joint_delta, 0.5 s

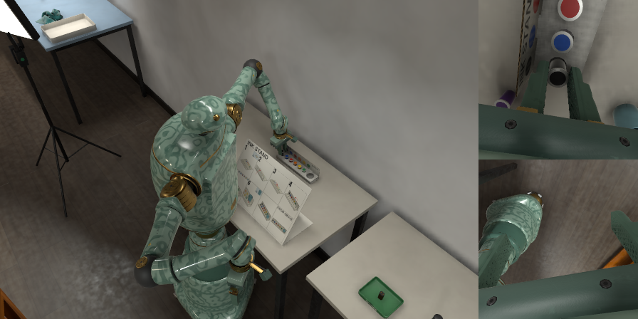R joints 117 84 -89 110 158 -144 85, 352 -449 371, 0 0 -100, 0 -100 0, 110. L joints 13 103 -63 120 68 -43 21, 225 510 50, 8 11 -99, -53 -84 -14, 22. Torso joints 416. Base. Camera 601 -1051 1541, -27 67 -70, 94 34 -3

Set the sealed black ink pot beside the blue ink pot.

R500499500500500500500500 L494471498473487501499515 B500500500
